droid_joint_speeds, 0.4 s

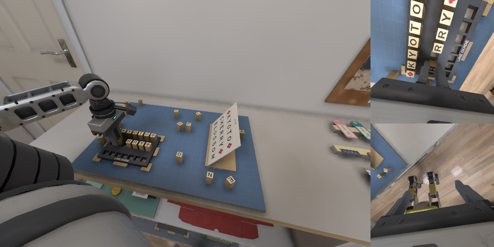R joints 125 52 -90 127 -56 99 -102, 290 -170 264, 0 0 -100, 0 -100 0, 110. L joints 114 113 -117 122 80 -91 -55, 247 468 47, 0 0 -100, -91 -42 0, 17. Torso joints 350. Base. Head 37 40. Camera 107 51 432, 61 46 -65, 60 -80 0

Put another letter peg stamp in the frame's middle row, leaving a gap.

[0.00, 0.00, 0.00, 0.00, 0.00, 0.00, 0.00, 0.00, 0.00, 0.00, 0.00, 0.00, 0.00, 0.00, 0.00, 0.73, 0.000, 0.000, 0.000, 0.000, 0.00, 0.00]
